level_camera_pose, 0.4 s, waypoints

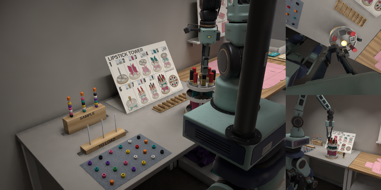R 253 417 1115, 0 100 0, 7 0 100, 17. Base. Camera 1408, -1 43 90, 100 3 0
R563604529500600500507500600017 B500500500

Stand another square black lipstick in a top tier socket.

R563607529500600500507500600000
